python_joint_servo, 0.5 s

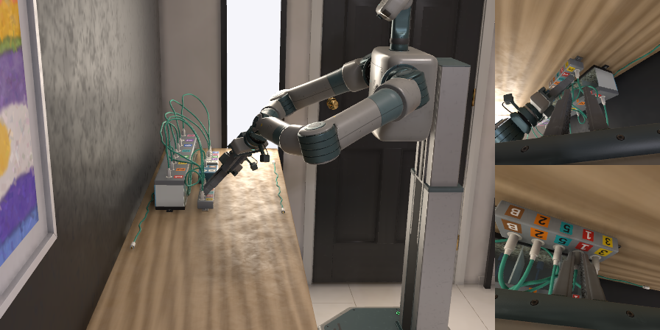R joints 63 32 -92 98 20 -57 74, 724 -94 51, 69 18 -70, -26 97 0, 12. L joints 73 45 -87 118 52 -46 32, 630 71 195, 46 -55 -70, 76 64 0, 22. Torso joints 782. Base. Camera 596 2140 827, -1 -96 -29, -100 1 1
right.servo_j([1.092, 0.555, -1.611, 1.718, 0.341, -0.989, 1.284])
right.gripper.move(0.012)
left.servo_j([1.269, 0.792, -1.525, 2.056, 0.911, -0.806, 0.564])
left.gripper.move(0.022)
torso.move(0.782)
base.move(0.000, 0.000, 0.000)

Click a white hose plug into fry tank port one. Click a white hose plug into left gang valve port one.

right.servo_j([1.096, 0.551, -1.622, 1.708, 0.358, -0.989, 1.280])
right.gripper.move(0.000)
left.servo_j([1.273, 0.789, -1.525, 2.051, 0.919, -0.805, 0.559])
torso.move(0.780)
